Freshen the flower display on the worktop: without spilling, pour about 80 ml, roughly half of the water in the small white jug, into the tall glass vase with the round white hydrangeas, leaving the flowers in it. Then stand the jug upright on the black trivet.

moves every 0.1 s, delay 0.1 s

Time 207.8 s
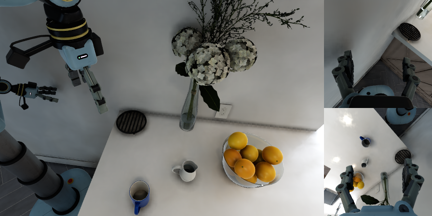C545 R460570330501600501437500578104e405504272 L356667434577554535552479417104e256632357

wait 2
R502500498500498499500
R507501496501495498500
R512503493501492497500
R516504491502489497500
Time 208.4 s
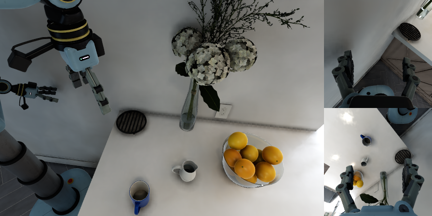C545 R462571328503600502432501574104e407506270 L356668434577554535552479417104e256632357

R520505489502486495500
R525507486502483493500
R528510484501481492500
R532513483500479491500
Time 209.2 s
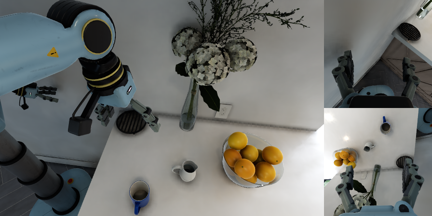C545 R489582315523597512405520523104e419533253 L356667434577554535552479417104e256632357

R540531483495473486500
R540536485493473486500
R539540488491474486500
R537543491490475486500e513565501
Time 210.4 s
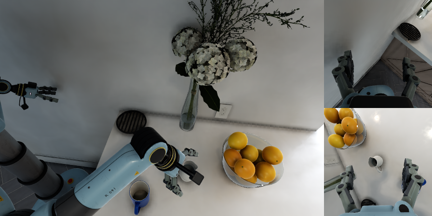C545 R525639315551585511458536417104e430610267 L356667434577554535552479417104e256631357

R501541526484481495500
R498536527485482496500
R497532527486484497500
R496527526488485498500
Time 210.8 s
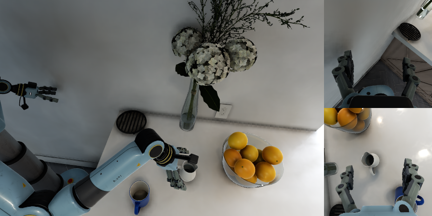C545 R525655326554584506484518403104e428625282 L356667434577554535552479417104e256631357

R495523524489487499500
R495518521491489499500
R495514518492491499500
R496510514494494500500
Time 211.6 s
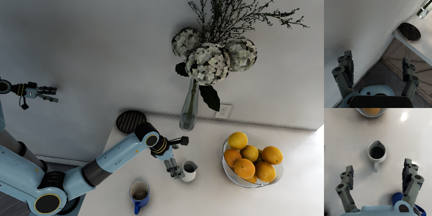C545 R522665338554584503505500400104e424634295 L356668434577554535552479417104e256631357

hold
hold
R507512501500500500496
R514524503
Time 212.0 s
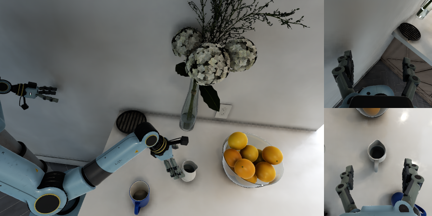C545 R523667338554584503505500400104e424634296 L356667434577554535552479417104e256631357

R517530504
R517529503
R517527501
R515524500
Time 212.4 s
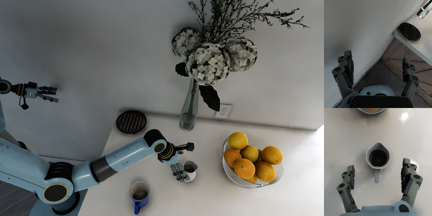C545 R530680339554584503505500400100e427633304 L356668434577554535552479417104e256631357

R514521500
R513519500
R512518501
R511516500
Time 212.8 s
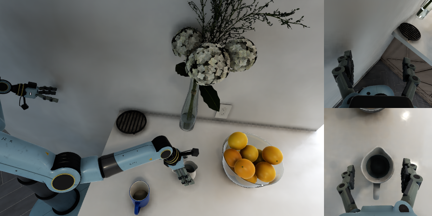C545 R536689340554584503505500400100e430630311 L356668434577554535552479417104e256631357

R506509500
R502503500
hold
R500499500500500500460
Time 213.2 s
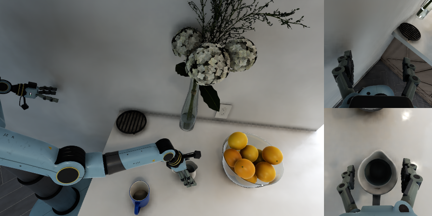C545 R538691340554584503505500400100e432628314 L356668434577554535552479417104e256631357

R500499500500500500460
R500500500500500500460
R499500500500500500466
hold
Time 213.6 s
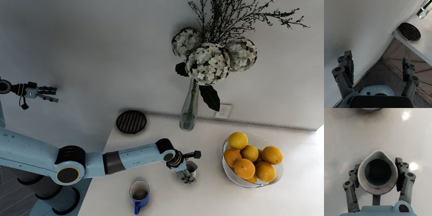C545 R538691340554584503505500400070e432628314 L356668434577554535552479417104e256631357

hold
R500499500
hold
hold
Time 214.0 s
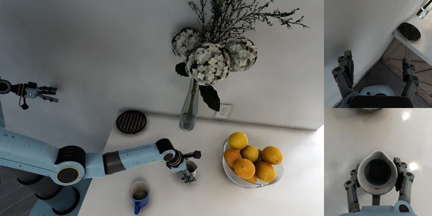C545 R538691340554584503505500400070e432628314 L356668434577554535552479417104e256631357

hold
hold
R500498500
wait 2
R493489507500504499500
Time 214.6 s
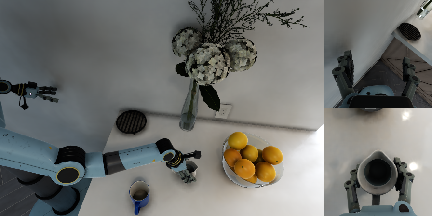C545 R538691340554584503505500400070e432628314 L356668434577554535552479417104e256631357

R485482514500508499500
R477483522500513500500
R471489527500516500500
R468494531500518500500
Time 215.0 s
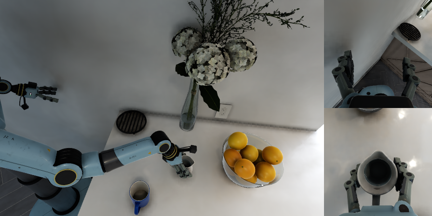C545 R531686346554584495491500400070e426634316 L356667434577554535552479417104e256631357

R468497532500519500500
R468498532500519500500
R467499532500519500500
R467500532500519500500
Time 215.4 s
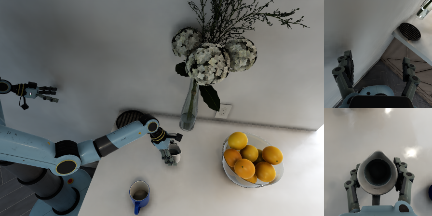C545 R517685359551584481465500406070e419638329 L356668434577554535552479417104e257631357

R467500532500519500500
R467500532500519500500
R467501531500519500500
R470502528500517500500
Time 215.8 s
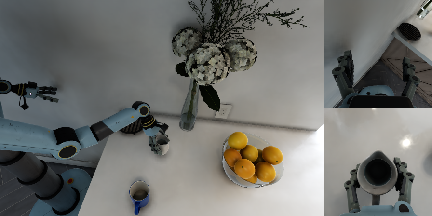C545 R503686372544584467440500420070e413636344 L356668434577554535553479418104e257631357

R475504523500514500500
R483506516501509500500
R490508509501505500500
R496505504
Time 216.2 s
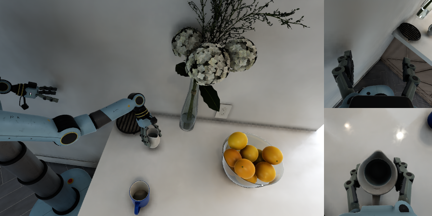C545 R494689380538584460427500432070e411633351 L356668434577554535552479418104e256631357

R498501501
hold
hold
R500499500
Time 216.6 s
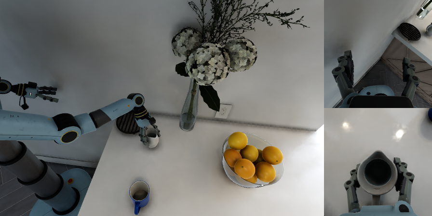C545 R493690381537584460426501432070e411633352 L356668434577554535552479417104e256631357

R500501500
R500503500
R500504500
R500504500
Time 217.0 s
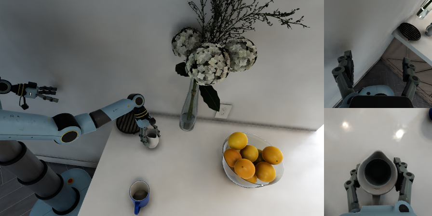C545 R493691381537584460426500432070e412633352 L356668434577554535552479417104e256631357

R499498500
hold
hold
hold
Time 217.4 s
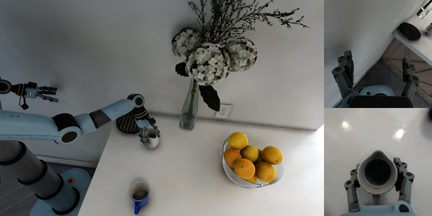C545 R493691381537584460426500432070e411633352 L356668434577554535552479417104e256631357

hold
R500499500
R500500500500500500530
hold
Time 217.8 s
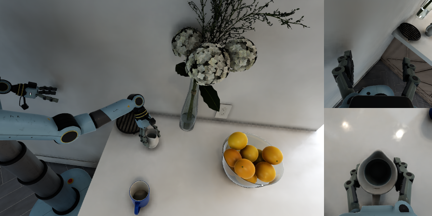C545 R493691381537584460426500432070e412633352 L356668434577554535552479417104e256631357

hold
hold
hold
hold
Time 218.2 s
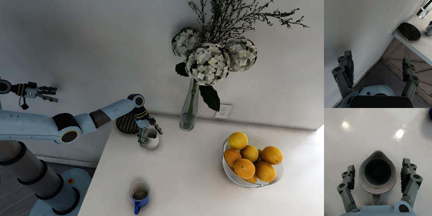C545 R493691381537584460426501432100e412633352 L356668434577554535552479417104e256631357

R499497501
R494487506
R490477512
R487470514
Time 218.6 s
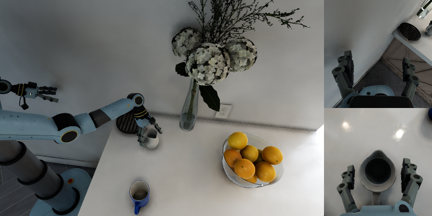C545 R492688382537584460427501432100e410634353 L356668434577554535552479417104e256631357

R487467513500498500500
R487465510499493501500
R487466508499488501480
R489471505499487500500
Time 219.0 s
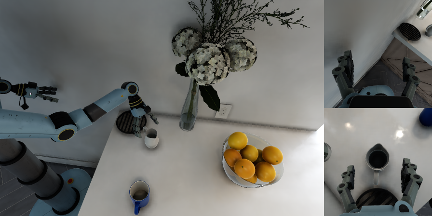C545 R486673387540584463432500427100e403636355 L356668434577554535552479417104e256631357

R492479503499489500500
R496490501499494500500
hold
hold
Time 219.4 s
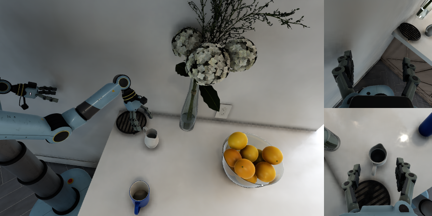C545 R483666389544584468442500419080e400638355 L356668434577554535552479417104e256631357

hold
hold
hold
hold
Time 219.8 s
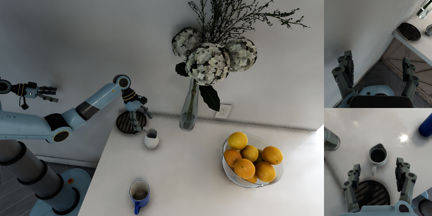C545 R483666389544584468441500419080e400638355 L356668434577554535552479417104e256631357

R502500498500499499500
R506502496501498497500
R510505493501497493500
R515506489500495490500
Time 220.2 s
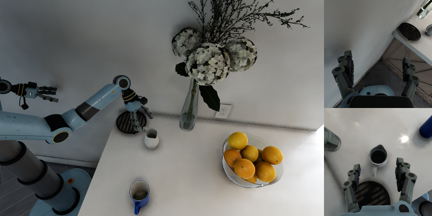C545 R485667388547582469443502418080e399639353 L356668434577554535552479417104e256631357

R518506486499493486500
R521504484499491483500
R521502483499489481500
R520498482498487479500
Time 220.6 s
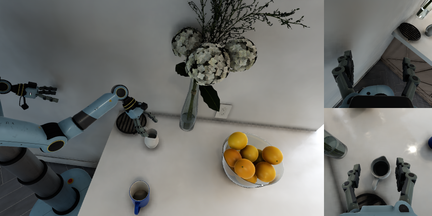C545 R493669382567570475454512412080e394646344 L356668434577554535552479417104e256631357

R517494482497485476500
R513489483497482475500
R508485486496480474500
R502482489496478474500
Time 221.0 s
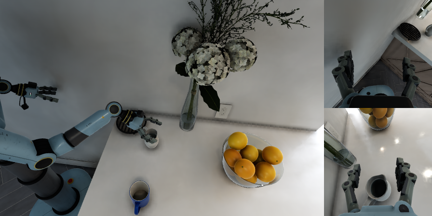C545 R500666375590542492481520404080e385653327 L356668434577554535552479417104e256632357

R495483494496476476500
R488486498497474478500
R481491502498472482500
R476498503498471487500
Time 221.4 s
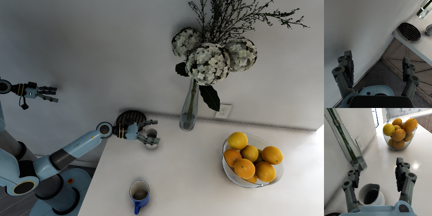C545 R497660373597511524522515404080e379656306 L356668434577554535552479417104e256632357

R474507502499470492500
R475516498499470499500
R477524493499473505500
R481525488498477509500
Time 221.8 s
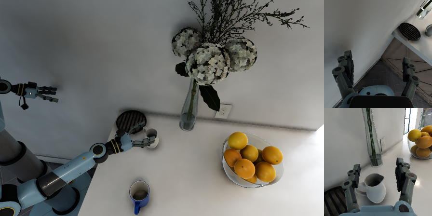C545 R486664372579504561561511421080e381651284 L356668434577554535552479417104e256632357

R485525485497482511500
R489522485497486511500
R492518487497491509500
R495510491498494506500
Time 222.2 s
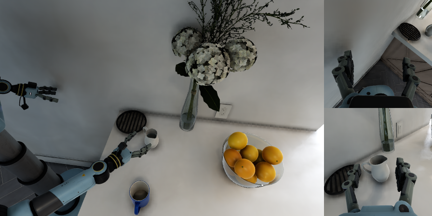C545 R480674366560517578576519438080e386645272 L356667434577554535552479417104e256631357

R498505495
hold
hold
hold
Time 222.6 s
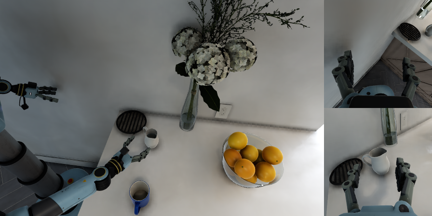C545 R480676365556520580578520440080e387644271 L356668434577554535552479417104e256631357

R502510504503501498500
R504520507506502496500
R507523511506502495500
R510521514505502495500
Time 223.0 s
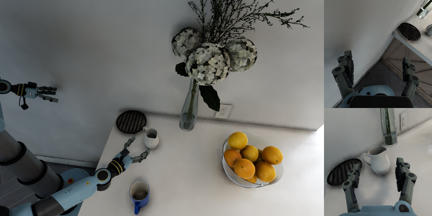C545 R481682367558514580577521440080e385648279 L356667434577554535552479417104e256631357

R512519515
R512516515
R511510515
R511506514
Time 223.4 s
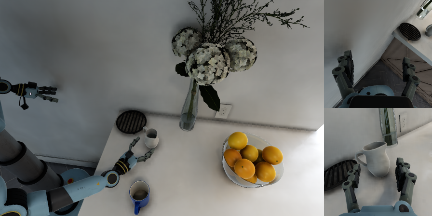C545 R486689373560509580577520440080e389651292 L356667434577554535552479417104e256631357

R510503514
R510502514
R511501513
R510500512
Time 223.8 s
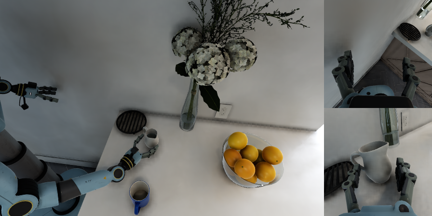C545 R490691379560509580577520440080e393652299 L356668434577554535552479417104e256631357

R506500508
R502500503
hold
R500499500500500500475
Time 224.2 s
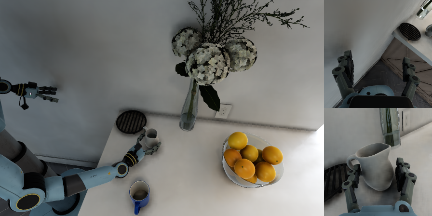C545 R492691382560509580577520440080e395652301 L356668434577554535552479417104e256631357

hold
hold
R500500500
hold
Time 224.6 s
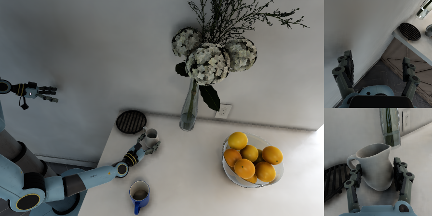C545 R492691382560509580577520440070e395652301 L356668434577554535552479417104e256631357

hold
hold
hold
hold
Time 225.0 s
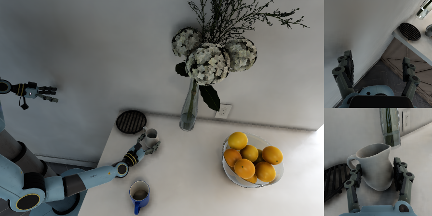C545 R492691382560509580577520440070e395652301 L356668434577554535552479417104e256631357

hold
R500501499
hold
hold
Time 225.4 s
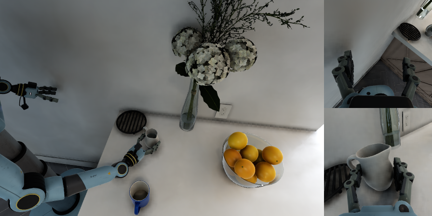C545 R492691382560509580577520440070e395652301 L356668434577554535552479417104e256631357

R502490502
R505477506
R508463513501499500500
R508458518502499500500
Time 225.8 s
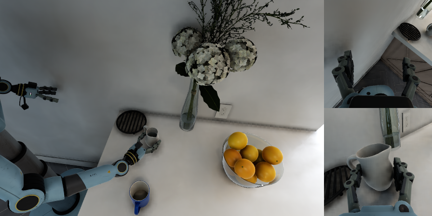C545 R494685384560510580577521440070e395651300 L356668434577554535552479417104e256631357

R509455523504498501500
R511455526505497503500
R512457527506496504500
R513458528506496505500
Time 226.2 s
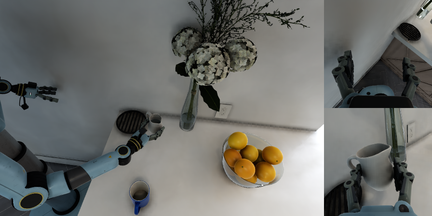C545 R498667394557508582578526444070e401650304 L356668434577554535552479417104e256631357

R513458528507495505500
R514457527508495506500
R515458524509495507500
R516459521508495507500
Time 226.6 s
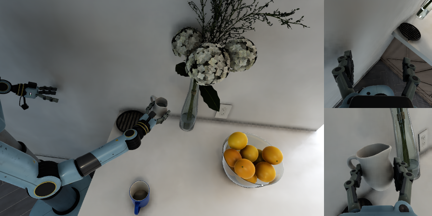C545 R504649406550504587579538453070e410646313 L356668434577554535552479417104e256631357

R515461517508495507500
R514464513508495507500
R514466510508496507500
R514466509508496508500
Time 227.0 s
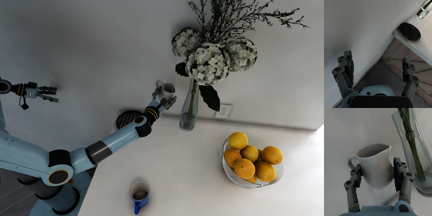C545 R510634413543498590578552464070e419639320 L356668434577554535552479417104e256631357

R513468508508495509500
R512470507508495509500
R511474505508497508500
R509478504507498507500
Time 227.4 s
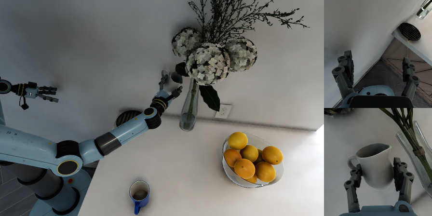C545 R516621417537493593572565476070e426632324 L356668434577554535552479417104e256631357

R504487502504498504500
hold
hold
hold
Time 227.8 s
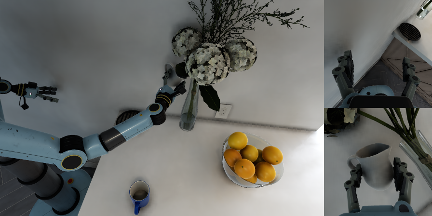C545 R518617417535491593569570481070e428631325 L356668434577554535552479417104e256631357

hold
R499498500
hold
R499498500
